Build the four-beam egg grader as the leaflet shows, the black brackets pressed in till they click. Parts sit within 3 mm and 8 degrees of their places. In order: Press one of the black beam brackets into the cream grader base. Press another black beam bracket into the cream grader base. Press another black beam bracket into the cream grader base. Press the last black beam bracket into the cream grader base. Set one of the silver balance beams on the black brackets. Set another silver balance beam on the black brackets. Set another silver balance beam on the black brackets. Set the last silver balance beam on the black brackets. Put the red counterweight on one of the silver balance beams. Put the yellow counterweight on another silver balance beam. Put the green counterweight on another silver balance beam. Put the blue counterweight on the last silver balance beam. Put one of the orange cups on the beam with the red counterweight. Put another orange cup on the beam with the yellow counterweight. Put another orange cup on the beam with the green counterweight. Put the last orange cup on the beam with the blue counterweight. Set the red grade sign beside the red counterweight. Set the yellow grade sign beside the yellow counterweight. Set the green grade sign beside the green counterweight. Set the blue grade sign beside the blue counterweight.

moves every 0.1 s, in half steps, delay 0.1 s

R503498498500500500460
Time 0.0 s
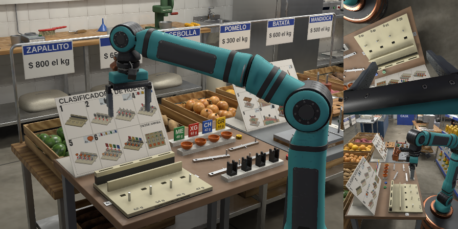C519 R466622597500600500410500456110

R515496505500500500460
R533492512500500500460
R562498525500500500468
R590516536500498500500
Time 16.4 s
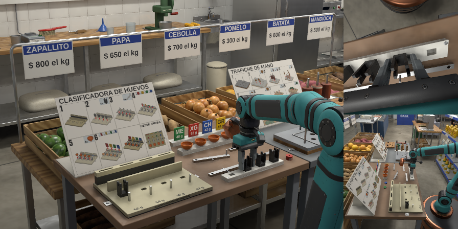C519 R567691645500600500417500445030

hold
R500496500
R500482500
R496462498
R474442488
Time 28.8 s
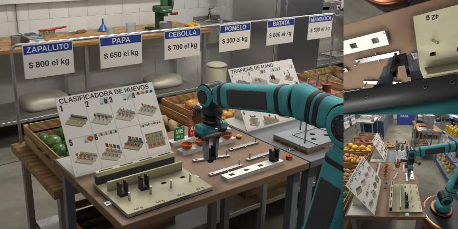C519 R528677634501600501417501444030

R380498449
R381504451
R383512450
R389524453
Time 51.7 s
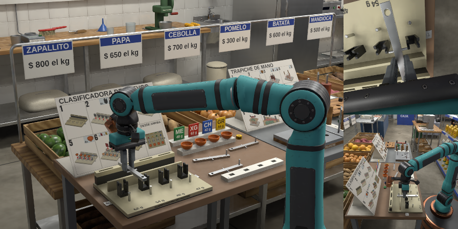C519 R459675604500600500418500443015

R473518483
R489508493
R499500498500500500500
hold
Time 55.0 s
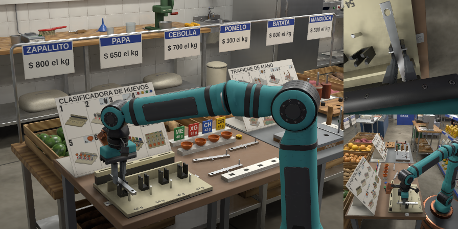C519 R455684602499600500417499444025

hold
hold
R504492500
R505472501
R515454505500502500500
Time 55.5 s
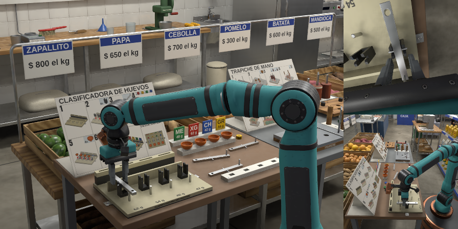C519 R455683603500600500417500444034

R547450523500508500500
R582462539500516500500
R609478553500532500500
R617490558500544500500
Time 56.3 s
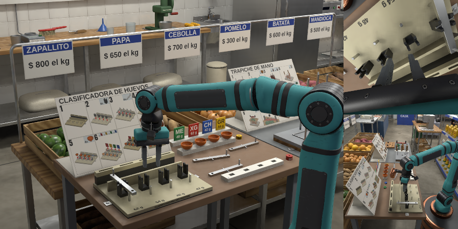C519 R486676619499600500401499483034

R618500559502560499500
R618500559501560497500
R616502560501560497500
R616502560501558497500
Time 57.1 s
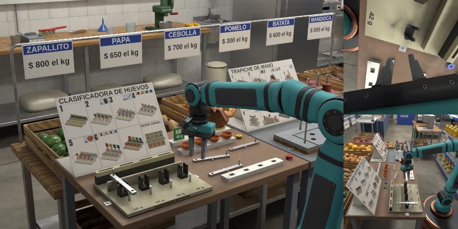C519 R526676639499600500415499552034

R616510560501560497500
R614516557501556497500
R608528554501546497500
R595540548501534497500
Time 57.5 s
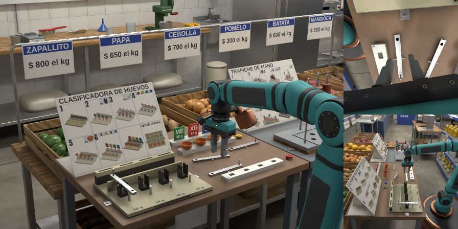C519 R546679650499600499437500578034

R568546536502520499500
R540544520
R517528508
R505512501
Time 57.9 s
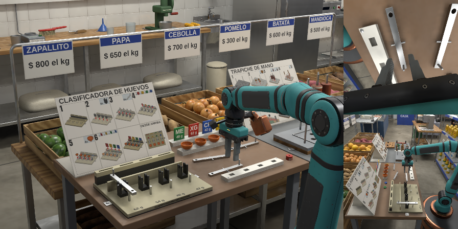C519 R555687655499600500445500583034

hold
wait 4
R499498498
R499500498
hold
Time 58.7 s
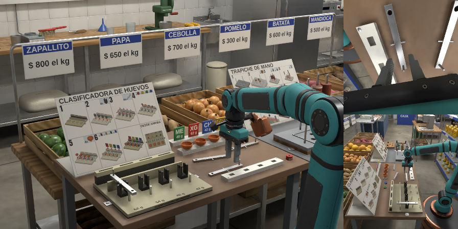C519 R555687655499600500444500583034

hold
hold
R497518495
R496538493
R496550493499500498500
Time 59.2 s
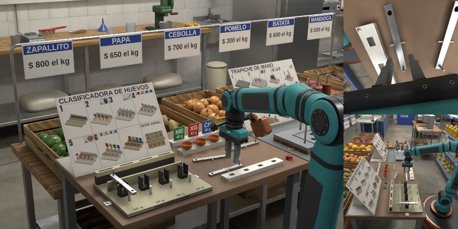C519 R555689654499600500444500583034

R498544497
R501528497
hold
hold
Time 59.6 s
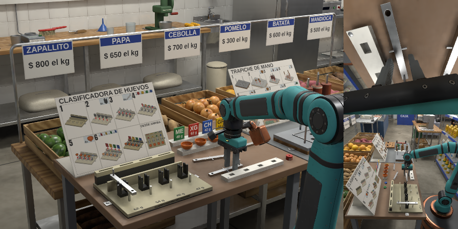C519 R554696654500600500444501583034

hold
R501498497500500500466
hold
hold
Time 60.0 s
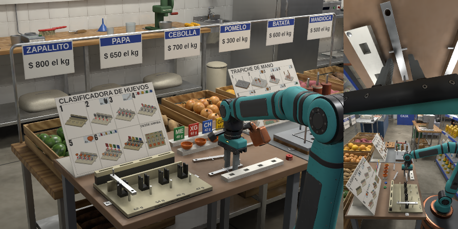C519 R554696654500600500444500583017

hold
R500494500
R499472498
R492444495
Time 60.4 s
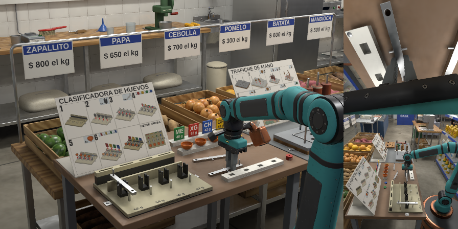C519 R554696654500600499444501583015

R473416483501492502500
R450404472500482500500
R422412461500464500500
R403432452500446500500
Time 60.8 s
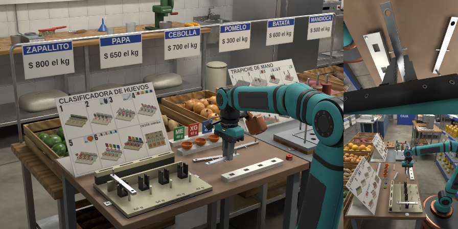C519 R547681650501600500437500578015

R388456444498434501500
R382472441498428501500
R379484440498426501500
R379492440499424503500
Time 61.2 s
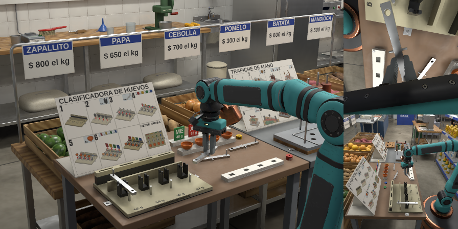C519 R527674641501600500411501545015

R378496438499424503500
R378496438499426503500
R378494438499426503500
R378496438498426501500
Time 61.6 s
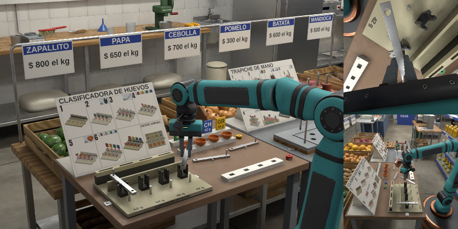C519 R506674630501600501400501501015

R378498438498426501500
R378500438498428501500
R382506441498434501500
R388512444499446503500
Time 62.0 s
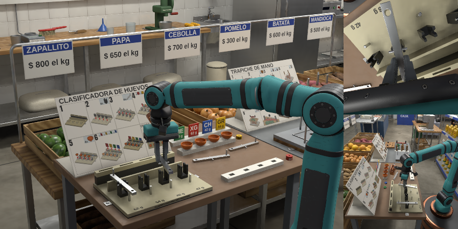C519 R484674620501600501409501459015

R413518457499464503500
R441524468
R472518484498494501500
hold
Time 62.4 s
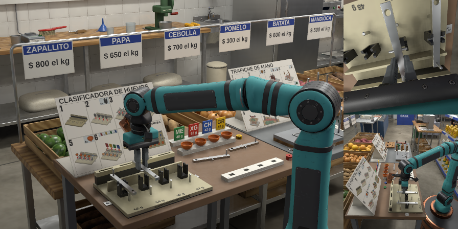C519 R472677613501600501417501445015

hold
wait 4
R504496500
hold
hold
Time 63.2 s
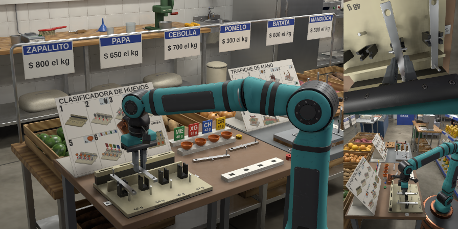C519 R472678613500600500417501445015

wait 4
R502500499
R502504499
R502508499
R502510499
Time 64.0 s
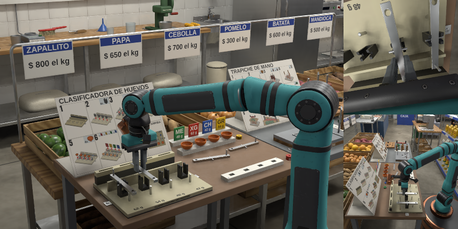C519 R472678613500600500417501445015

R502510499
R502510499
R504510500
R504510500
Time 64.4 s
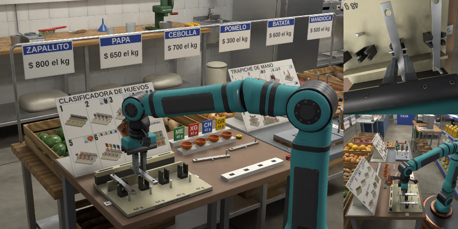C519 R472681613501600500417501445015

R503508501
R502508499
R502508499
hold
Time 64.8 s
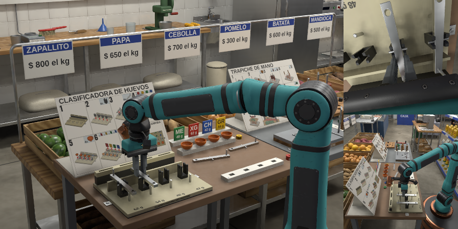C519 R472683613500600500417501445015

hold
hold
R502498499500500500519
hold
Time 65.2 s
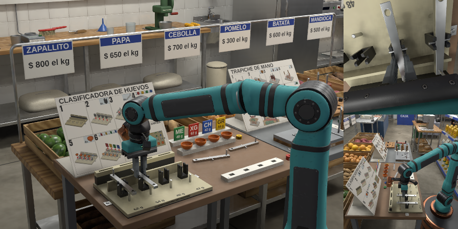C519 R472684613500600500417501445021

hold
hold
R503494498
R504476500
R507450503
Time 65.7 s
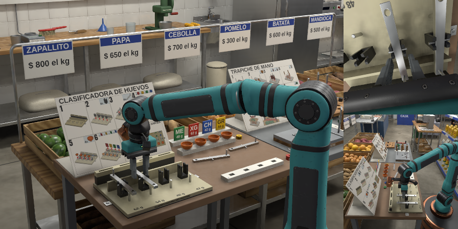C519 R472683613501600500417501445034

R529438524501508502500
R559442551501518502500
R588464575500540500500
R600486587500560500500
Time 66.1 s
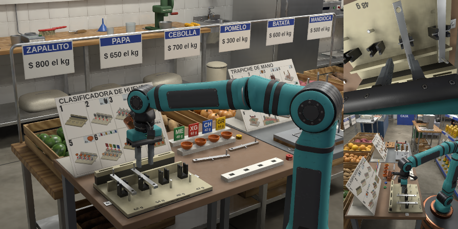C519 R480674621500600500412500453034

R602504590500578500500
R602514590500584500500
R602518590500586500500
R602520590501586497500
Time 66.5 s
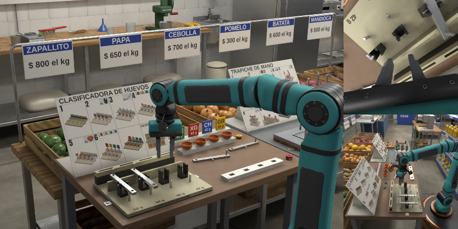C519 R497675636499600499400499500034

R605522591501586497500
R603522592501586497500
R603522592502586499500
R602520590502586499500
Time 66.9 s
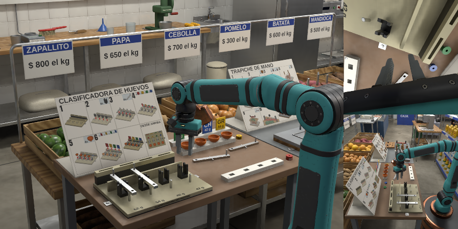C519 R515679653499600499413500550034

R602522590502586499500
R602522590501584497500
R599524590501576497500
R597524586501566497500
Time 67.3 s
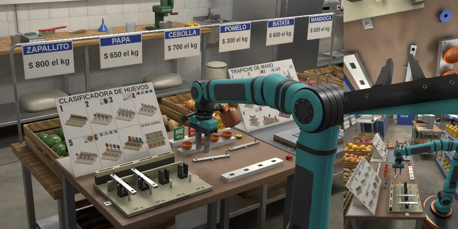C519 R532683668499600499448500586034

R581522572502546499500
R564520555
R536512532502508499500
R517504513
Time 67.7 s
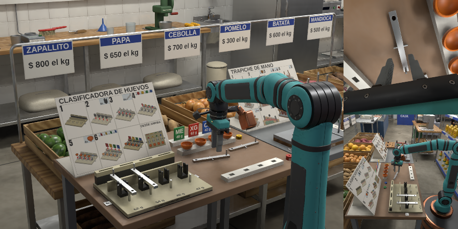C519 R544687679499600500467500594034

hold
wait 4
R499498498
hold
hold
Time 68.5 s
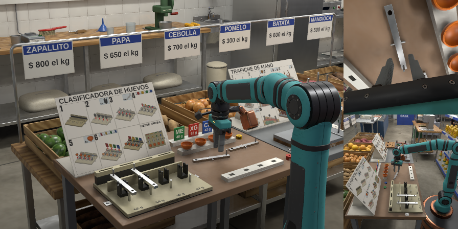C519 R544687680500600500467500594034

R499498498
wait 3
R498520497
R495540496
R495554496
